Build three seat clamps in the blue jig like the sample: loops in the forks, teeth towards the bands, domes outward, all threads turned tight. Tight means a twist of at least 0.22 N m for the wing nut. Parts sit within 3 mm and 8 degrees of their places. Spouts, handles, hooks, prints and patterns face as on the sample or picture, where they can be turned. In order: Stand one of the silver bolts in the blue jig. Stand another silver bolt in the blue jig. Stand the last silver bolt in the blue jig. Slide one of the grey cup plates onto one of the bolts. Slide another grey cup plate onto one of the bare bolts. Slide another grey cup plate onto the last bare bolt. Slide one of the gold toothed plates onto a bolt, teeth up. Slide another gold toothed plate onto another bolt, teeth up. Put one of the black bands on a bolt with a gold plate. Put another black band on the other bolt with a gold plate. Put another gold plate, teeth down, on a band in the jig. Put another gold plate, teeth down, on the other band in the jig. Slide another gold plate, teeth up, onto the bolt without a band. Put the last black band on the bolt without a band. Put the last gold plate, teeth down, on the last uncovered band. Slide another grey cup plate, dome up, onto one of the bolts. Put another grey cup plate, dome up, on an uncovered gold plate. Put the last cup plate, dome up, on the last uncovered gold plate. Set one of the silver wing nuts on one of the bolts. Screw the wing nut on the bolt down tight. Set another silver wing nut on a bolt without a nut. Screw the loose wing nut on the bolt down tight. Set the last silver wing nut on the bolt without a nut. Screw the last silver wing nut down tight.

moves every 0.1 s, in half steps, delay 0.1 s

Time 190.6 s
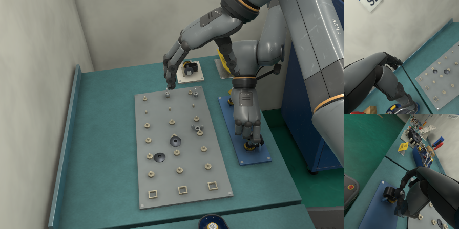C542 R535672416496600499494498400014t517524608i526566610m506544565r487541559e581606516 L505594386500600500600500499096t517513622i529394623m506393625r482393621e555584305

Ri500501500
Rt500498500i500502500
Rt500497500i500505500m500500501r500500501
Rt500493500i501508500m500500505r500499504
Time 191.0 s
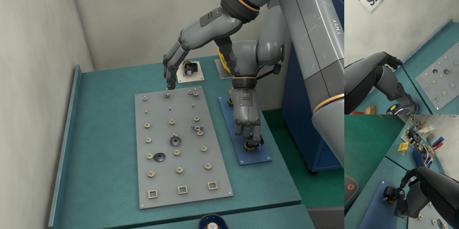C542 R535672416496600499494498400017t517522608i526568610m506544565r487541559e581606516 L505594386500600500600500499096t517513622i529394623m506393625r482393621e555584305

Rt500495499m500500506r500499505
Rt500498499i500504499m500500506r500499505
Rm500500504r500500504
Rm500500503
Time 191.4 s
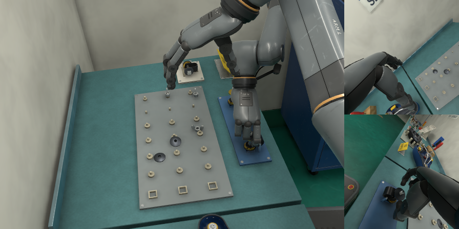C542 R535672416496600499494499400025t517517607i527575609m506543573r487540565e581606516 L505594386500600500600500499096t517513622i529394623m506393625r482393621e555584305

Rr500500502
hold
R497492499
R490476499
R467468497
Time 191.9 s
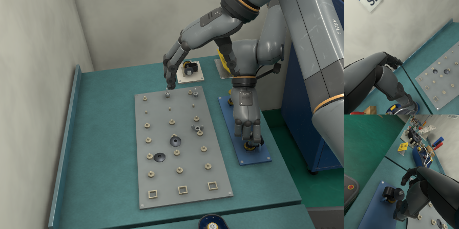C542 R534670416496600499494499400025t517518607i527575609m506544574r487540567e580605516 L505594386500600500600500499096t517513622i529394623m506393625r482393621e555584305

R436474493499502498500
R410488492499504498500
R398504495500506500500
R396514497502506499500
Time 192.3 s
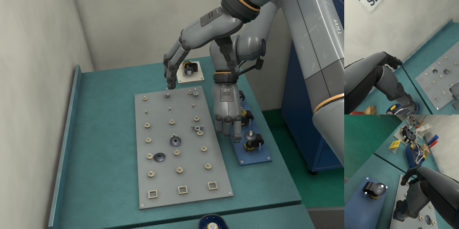C542 R520667415497600498492498400025t517518607i527575609m506544574r487540567e574604513 L506594386500600500600500499096t517513622i529394623m506393625r482393621e555584305

R398516495502506499500
R398516495500508500500
R396518497500508500500
R396518497500508500500
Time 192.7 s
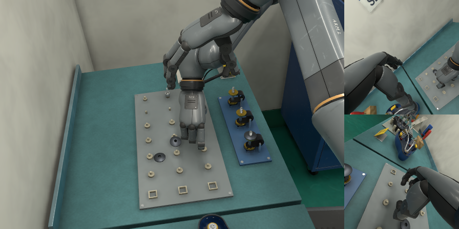C542 R498670415498600499487499401025t517518607i527575609m506544574r487540567e563605502 L505594386500600500600500499096t517513622i529394623m506393625r482393621e555584305

R396516497500508500500
R399516497500508500500
R402516498501506502500
R417514500501504502500
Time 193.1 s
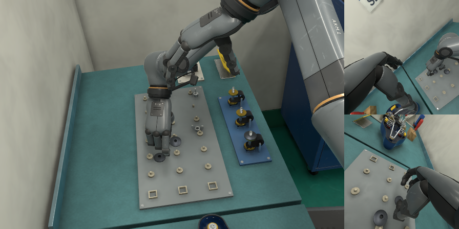C542 R473674413499600499481499402025t517518607i527575609m506544574r487540567e549603481 L505594386500600500600500499096t517513622i529394623m506393625r482393621e554584305

R441510499501504502500
R465506501
R485502502
hold
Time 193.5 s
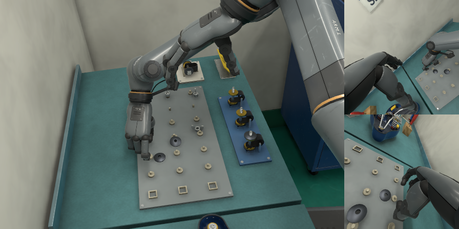C542 R465675413499600499480499402025t517518607i527575609m506544574r487540567e545600470 L505594386500600500600500499096t517513622i529394623m506393625r482393621e555584305

hold
R501500502500500500500
R507506500
R521518499
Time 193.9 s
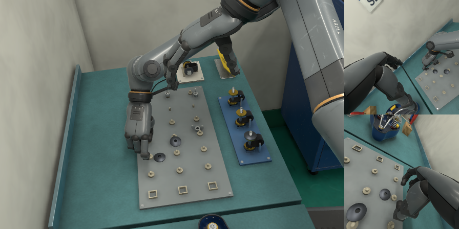C542 R465675413499600499480499402025t517518607i527575609m506544574r487540567e545600470 L505594386500600500600500499096t517513622i529394623m506393625r482393621e555584305

R529528498
R532536499
R526536500
R513532501
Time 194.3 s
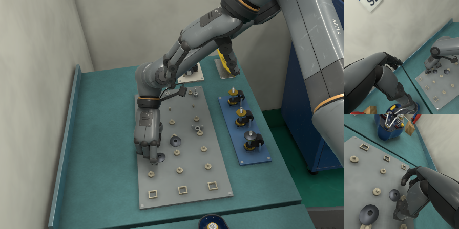C542 R470682413499600499480499402025t517518607i527575609m506544574r487540567e548604473 L506594386500600500600500499096t517513622i529394623m506393625r482393621e555584305

R503522498
hold
hold
hold
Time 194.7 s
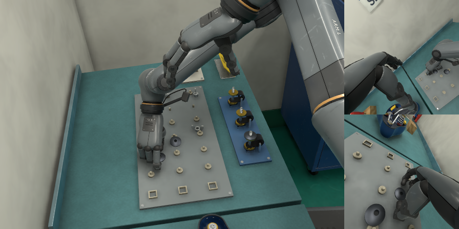C542 R471686413499600499480499402025t517518607i527575609m506544574r487540567e549606472 L505594386500600500600500499096t517513622i529394623m506393625r482393621e555584305

Rt501503500i500498500
Rt500505500i499495500
hold
Rt500503500i500495500
Ri499495500
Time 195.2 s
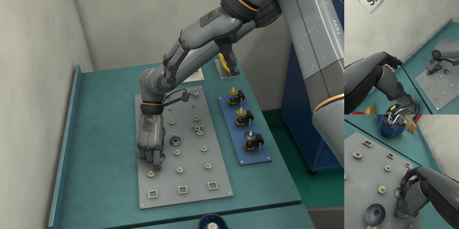C542 R471686413499600499480499402018t517522607i526570609m506544574r487540567e549606472 L505594386500600500600500499096t517513622i529394623m506393625r482393621e555584305

Rt500502500i499495500
Rt500502500i499495500
Rt500499500i500499500
Rt501502499i500498498m500500498r500500498
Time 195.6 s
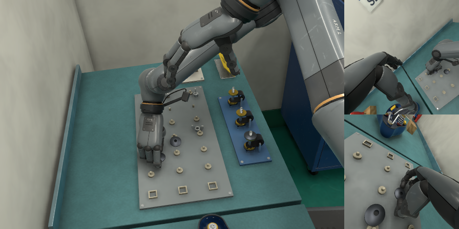C542 R471685413499600499480499402016t517522608i526566609m506544574r487540567e549606472 L505594386500600500600500499096t517513622i529394623m506393625r482393621e555584305

Rt501503499i500498498m500500497r500500497
Rt501505499i500496499m500500497r500500497
Rt500504499m500500497r500500497
Rt500503499m500500497r500500497
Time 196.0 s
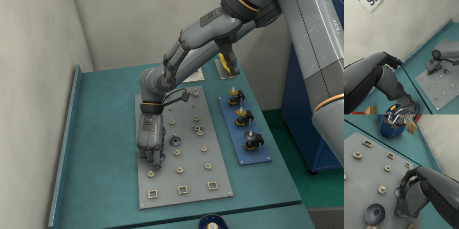C542 R471685413499600499480499402015t517524608i526567609m506544571r487540564e549606472 L505594386500600500600500499096t517513622i529394623m506393625r482393621e555584305

Rm500500497r500500497
Ri500495498m500500497r500500497
R501498502
R501484502m500500498r500501498e496492517
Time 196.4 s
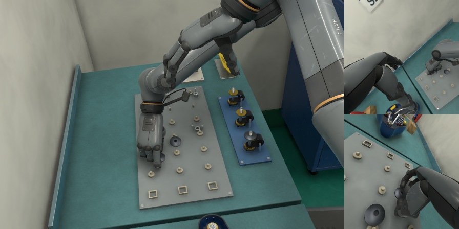C542 R471685413499600499480499402015t517524608i526567609m506544567r487540560e549606472 L505594386500600500600500499096t517513622i529394623m506393625r482393621e555584305

R504468502e497488533
R523460514500498500500
R552462526500496500500
R578466541500494500500
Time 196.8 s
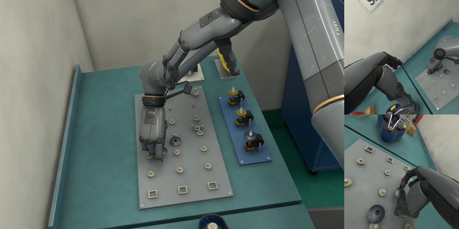C542 R476678416499600500481499402015t517524608i526567609m506544566r487541558e552605485 L505594385500600500600500499096t517513622i529394623m506393625r482393621e555584305

R596468548500492500500
R602470549499492498500
R600472551499492498500
R600474551499490498500
